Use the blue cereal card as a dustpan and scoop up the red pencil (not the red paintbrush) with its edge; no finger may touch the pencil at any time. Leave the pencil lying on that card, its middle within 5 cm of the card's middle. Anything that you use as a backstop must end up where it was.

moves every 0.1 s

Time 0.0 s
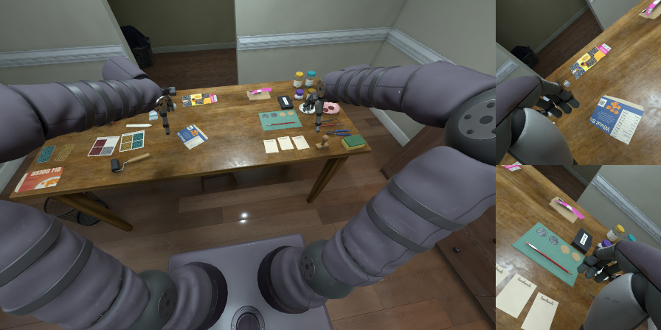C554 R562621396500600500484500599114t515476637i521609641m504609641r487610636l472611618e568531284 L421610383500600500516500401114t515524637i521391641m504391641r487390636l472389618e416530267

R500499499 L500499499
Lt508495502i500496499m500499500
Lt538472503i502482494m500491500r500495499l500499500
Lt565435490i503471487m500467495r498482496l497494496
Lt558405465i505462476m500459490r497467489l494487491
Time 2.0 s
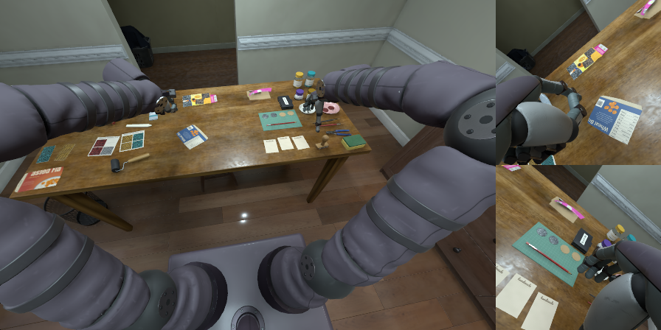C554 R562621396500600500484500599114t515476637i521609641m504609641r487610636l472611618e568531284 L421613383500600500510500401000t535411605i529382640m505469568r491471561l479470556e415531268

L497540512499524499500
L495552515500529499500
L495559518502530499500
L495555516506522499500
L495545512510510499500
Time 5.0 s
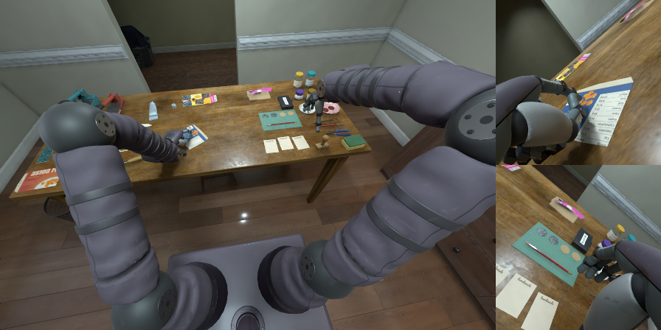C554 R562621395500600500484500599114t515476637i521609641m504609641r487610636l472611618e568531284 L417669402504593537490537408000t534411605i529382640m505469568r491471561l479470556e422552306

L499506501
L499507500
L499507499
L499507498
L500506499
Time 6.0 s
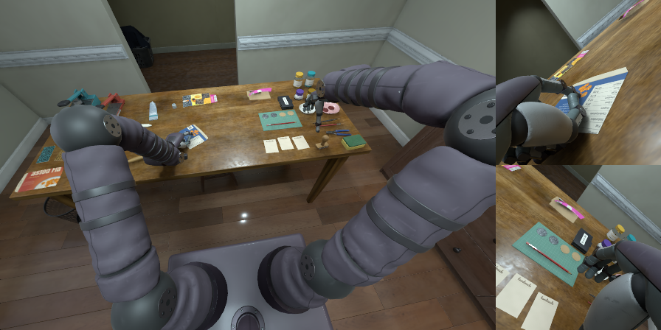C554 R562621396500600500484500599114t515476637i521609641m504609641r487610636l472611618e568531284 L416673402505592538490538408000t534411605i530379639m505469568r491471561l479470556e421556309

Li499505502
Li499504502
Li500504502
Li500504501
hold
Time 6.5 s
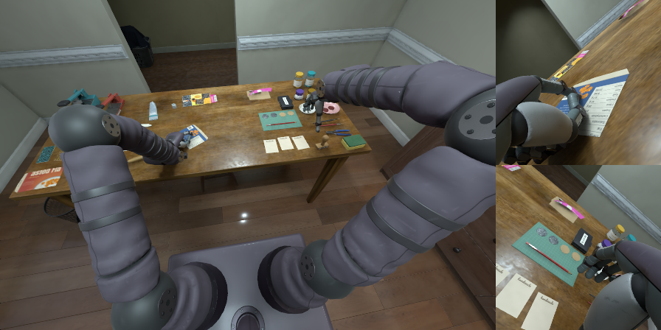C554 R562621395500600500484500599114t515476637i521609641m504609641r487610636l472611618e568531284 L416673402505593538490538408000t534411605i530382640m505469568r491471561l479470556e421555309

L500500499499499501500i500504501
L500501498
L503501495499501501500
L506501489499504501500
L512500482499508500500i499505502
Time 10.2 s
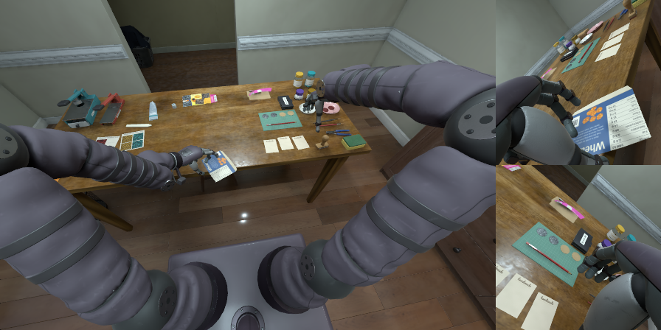C554 R562621396500600500484500599114t515476637i521609641m504609641r487610636l472611618e568531284 L449657361520595523438530428081t521502644i524390641m506422638r491469567l478469559e413536280

Lt491537493l500499504
Lt496514496m500480500
hold
R501499499t500505502i500494500m500494500r500494500l501496502 L500499499500499499500t499493501i500506500m500507499
R508501499500500501500t500511502i500488500m500488500r500488500l501490502 L502498498497495496500t500490502i500513500m500512500
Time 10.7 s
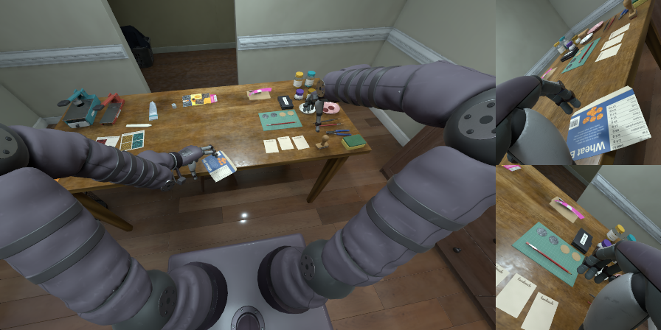C554 R562621396500600500484500599112t515479639i521605641m504605641r488606636l472608620e568531284 L449657361520595523439530427108t515519639i523395640m506397640r491468570l478468562e413536280

R517503499500499503500t500511502i500488500m500488500r500488500l500490502 L505497496494489491500t500486501i500513500m500512500
R530505500499499504500t500504501i500498500m500498500l500494500 L508495494489482485500t500486500i500512500m500512500
R541507500499499506500t500513502i500493500m500496500r500497500l500497500 L511494492486476480500t500488500i500513500m500512500
R552510500498498508500t500504501i500497500m500498500 L513494491483472477500t500488500i500512500m500512500
R560512500498498509500t500511501i500493500m500495500 L514494489482469475500t500489500i500512500m500512500
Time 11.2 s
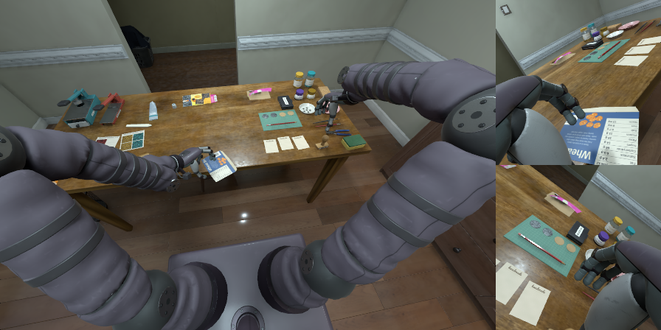C554 R577624396492600498483501599086t515493641i521593641m504596641r488596636l473598621e572533288 L454655358538591514471527408066t515498640i523417640m506417641r491468570l478468562e414535279

R566513501499498510500t500495498i500502500m500499500 L514494488482469475500t500490500i500512500m500512500
R569513501499497510500t500500499i500498500m500498500 L514495488482468474500t500492500i500512500m500512500
R570513500499497510500t500493498i500503500m500501500 L514496487481469474500t500495500i500512500m500512500
R569513500499497510500 L514497487481469474500t500496500i500510500m500510500e502498496
R564513500499498509500 L514498487482472476500t500495500i500505500m500505500e488502495
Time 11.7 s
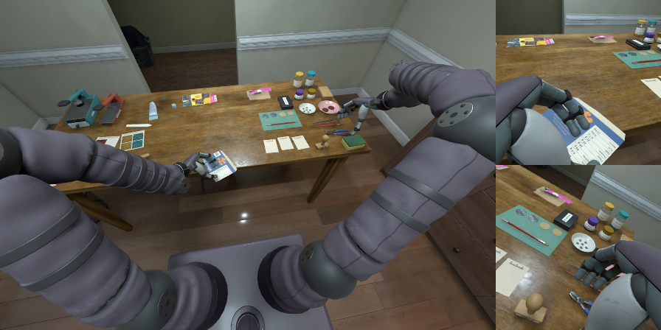C554 R605630396478597495479500598090t515489639i521595641m504595641r488596636l473598621e583544298 L461653353564576515521501402036t515487640i523435641m506436641r491468570l478468562e416533277

R557513500499498509500t500499500 L514499486483474476500t500493500i500503500m500503500e476507495
R546513499499499507500 L513499485485478477500t500502500e466512496
R535513499 L512500485486481478500t500496499i500505499m500504499r500500499l500500499e462517497
R526513499499500503500 L512500485487483479500t500496500i500501500m501500500r500500501l500500501e458521498
R521516500 L513501485487484478500t500492499i500502499m500502499r500500499l500500499e453528499
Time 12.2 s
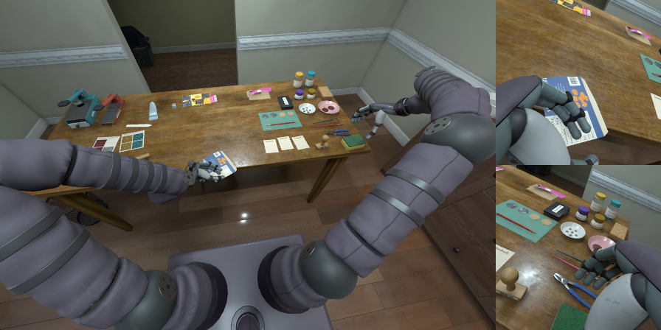C554 R622635396470595493477500597091t515489640i521595641m504595641r488596636l473598621e593558306 L467653348579557523545470416026t515480639i523439640m506439640r491468570l478468562e403539275

R520520500 L515501484487483476500t500498500i500498500m500498500r500500501l500500501e444539500
R518523499 L516502484487482475500e434555499
R513519499 L513501486488484479500i500498501e437559498
R509513499 L509500490491487483500e446557496
R506508499 L506500492493490487500e455555496
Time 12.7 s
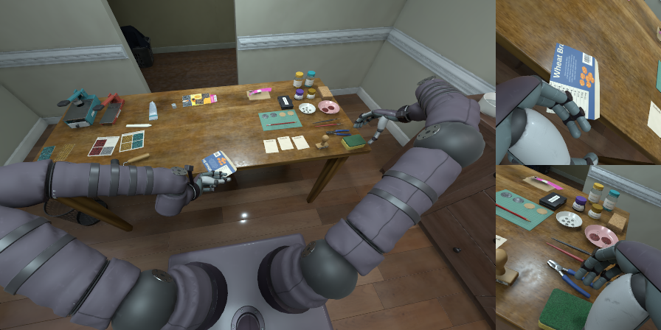C554 R628643396470595493477500597091t515489640i521595641m504595641r488596636l473598621e598566309 L474653343587537534550443435027t515479639i524437641m506437640r491468571l478468563e380558275

R504506499 L505501493494492488500e458561495
R503505499 L505502493494493489500e457574492
R503505499 L505502494494493489500e456595488
R503504499 L505503494493491488500e463602487
L505505495491490486500e476600488
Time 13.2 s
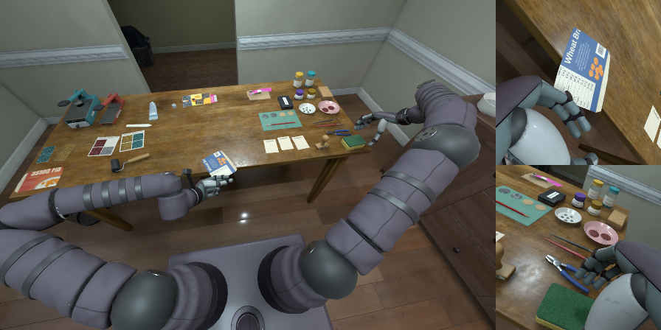C554 R630646396470595493478500597091t515489640i521595641m504595641r488596636l473598621e599569310 L476653341587526542547429447027t515479639i524437641m506437640r491468571l478468563e362591272

L505507495490489484500e485598485
L505510496489488483500e495605482
L503516499485486478500e503597478
L501523503481484474500e508583476
R499499499 L498528507478482470500e511565475
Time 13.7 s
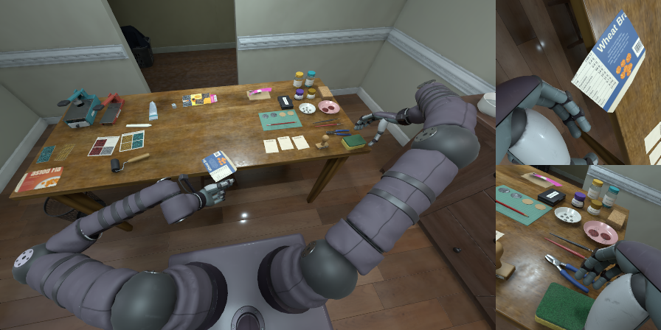C554 R630646396470595493478500597091t515489640i521595641m504595641r488596636l473598621e599569310 L477659342583511555530409472027t515479639i524437641m506437640r491468571l478468563e360631265

L497530509477482470500e512554475
L497528509479485473500e512543478
L497522507484488479500
L498514504490492487500
L498507502495496493500
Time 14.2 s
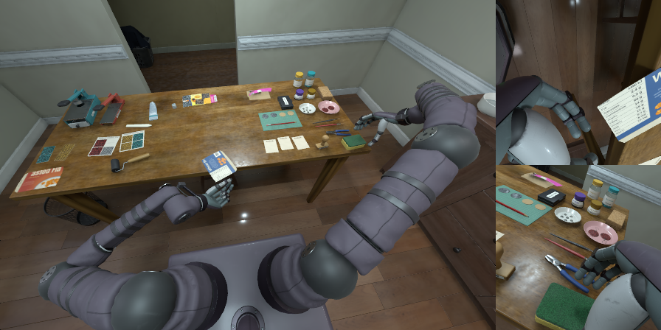C554 R630646396470595493478500597091t515489640i521595641m504595641r488596636l473598621e599569310 L476668346573501569502400499027t515479639i524437641m506437640r491468571l478468563e364648256

hold
hold
hold
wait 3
R499497498 L499500499
hold
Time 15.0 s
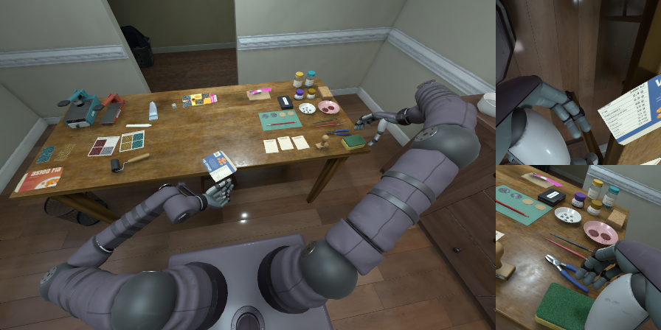C554 R630646396470595493478500597091t515489640i521595641m504595641r488596636l473598621e599569310 L475669346573500569500400500027t515479639i524437641m506437640r491468571l478468563e364649255

hold
hold
hold
R498505502500499500500t500503501i500499500m500499500r500499500l500499500 L497499504500495500500t500499500i500501500r500500499
R497512506t500507501i500497500m500498500 L493499510500489500500t500494499i500503499m500502499r500500498l500500499
R495520510500498500500t500502500i500499500m500499500 L490499518500484500500t500496500i500504500m500504500r500500499
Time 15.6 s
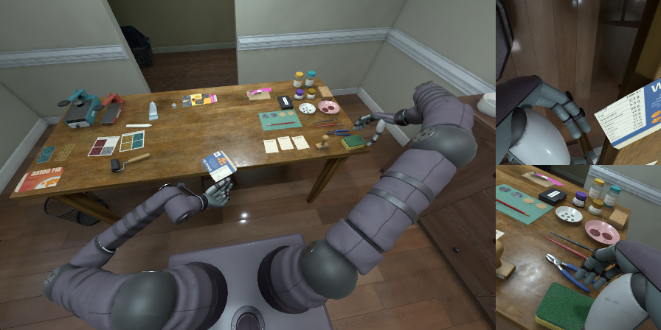C554 R629648398470595493477500597085t515494640i521593641m504594641r488595636l473597621e599570311 L474669348568501574500400500022t515475639i524439640m506438640r491468569l478468562e365651255

R495524512500498500500t500504500i500497500m500498500r500494500l500495500 L488499522500480500500t500496500i500502500m500502500
R494525511500497500500t500501499i500495500m500495500r500495500l500496500 L488498522500480500500t501490498i499505498m500505498r500499497l500499497e515522515
R494524509t500502499r500495500l500496500 L489498519500482500500t500499500i500502500m500501500r500500501l499500500e511512518
R493521504t500503500i500495500m500495500r500496500l500496500 L492498513500488500500t500495499i500504499m500503499r500500499l500500499e505503515
R494518501t500504501i500498500m500499500 Lt499506502i501498502m500499502r500500502l500501502e502500509
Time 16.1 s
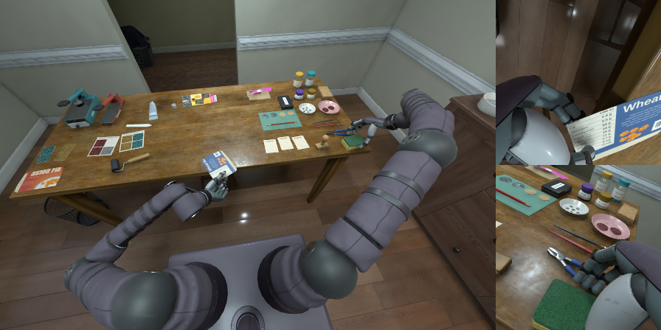C554 R627659401470595491474501597075t515497640i521587641m504588641r488588636l473590621e599577315 L469668357549501587500400501010t515469638i523444639m506443639r491468568l478468561e370658260

R495511499t500511501i500494500m500497500r500498500 Li500498501
Rt500502500i500498500m500499500 L499500499500499500500
Rt500507500i500495500m500496500
Rt500500499i500495500m500495500r500495500l500496500 Lt500494500i500505500m500505500
Rt500501499i500496500m500495500
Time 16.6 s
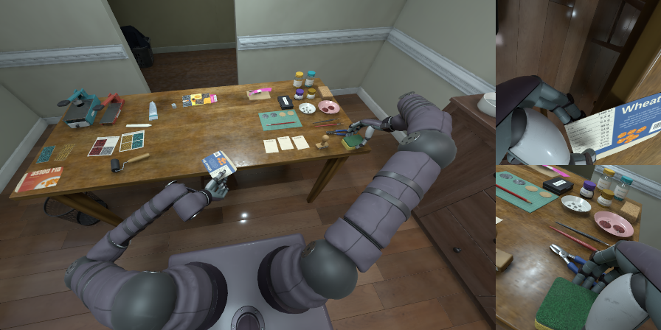C554 R626661401470595492474500597062t515504640i521580641m504583641r488583636l473586621e600578315 L469668357547501588500400501012t515471640i523445641m506444641r491468570l478469562e371658261

Rt500498500i500499500m500499500r500494500l500495500 Lt500494500i500505500m500506500
Rt500505500i500496499m500498499r500493500l500493500 Lt500495500i500505500m500505500
Rt500514500i500491499m500496499 Lt500495500i500505500m500505500
Rt501519498i500489498m500495499r500496500l500496500 Lt500495500i500506500m500506500
Rm500496500r500496500l500497500 Lt500497499i500502499m500502499
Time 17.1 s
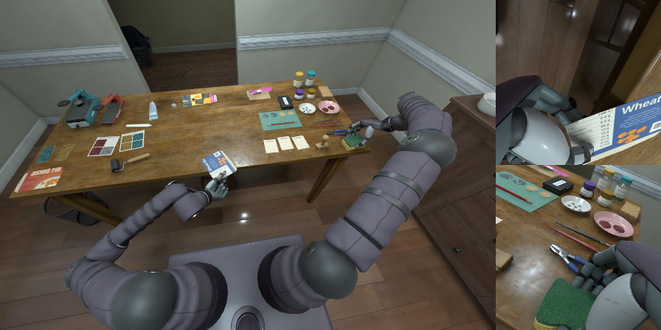C554 R626661401470595492474500597047t516513639i521573640m504578640r488577636l473578621e600578315 L469668357547501588500400501000t515465640i524452641m506452641r491468570l478469562e371658261

Rt500507499i500495499m500497500r500495500l500496500 Lt501490496i499504497m500504497r500500498l500499498
Rt499501500i500497500r500495500l500496500 Lt502483493i498507496m500507495r500500496l500500497
Rt499500500r500495500l500496500 Lt502482493i498508496m499508495l500500497
Rt499501500m500498500r500495499l500497500 Li498509496m499509495r500500496l500499497
Rt499501500i500498500r500495499l500497500 Lt502483494r500499496l500499497
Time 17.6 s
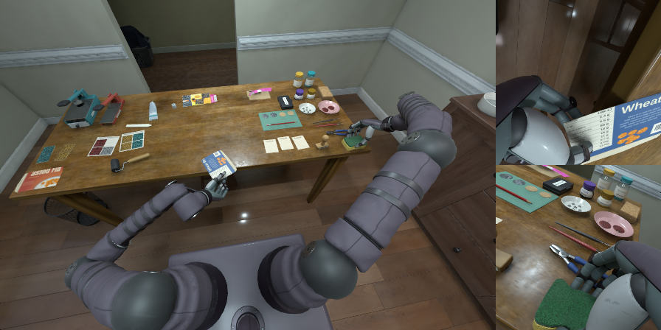C554 R626661401470595492474500597049t516510640i521572640m504575640r487572636l473573621e600578315 L469668357547501588500400501000t515463639i524452640m506452640r491467564l478468558e371658261

Ll500499497
Rt499502500 Lr500499497l500499497
Lr500499497l500499497
R500495499t500502500i500499500 L500494500
R500487499 L500485500r500499497l500499498
R499478499m500500501 L504475502500501500500
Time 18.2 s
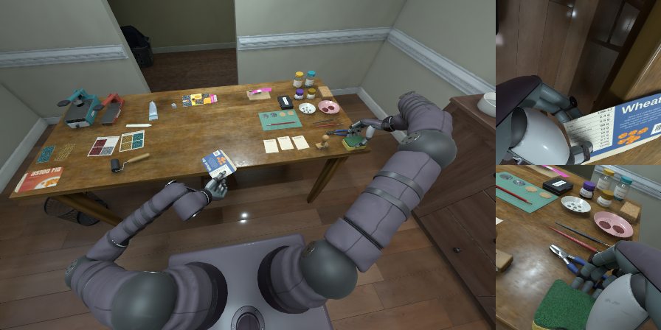C554 R626660401470595492474500597051t516508640i521573640m504574640r487571636l473571621e599577315 L469667358547501588500400501000t515463639i524453640m506452640r491465559l478466553e370657262

R498469500t499502500 L511466506499502500500r500498498l499499499
R493467502l500499500 L519462511498503499500e509488545
R487470506501500500500r500497500 L527460516496504499500e516487556
R475479513 L536463521495505498500e524486564
R463487520 L546470527494506498500e532485569
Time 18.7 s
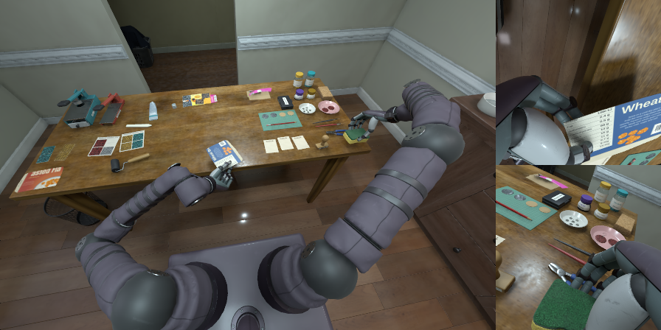C554 R623648403470595492474500597052t516507640i521573640m504574641r487570636l473570621e597571314 L477653363551504586500400505000t515463639i524453640m506452640r491464557l477465552e374652281

R453494526501500500500 L555479532493508498500e539485569
R447497529 L561487536492509498500e540472568
R445498530502500500500 L564492538491510497500e542470562
R444498531 L565494539489512497500e547474555
R444498531502499500500 L565496540488514496500e554484548
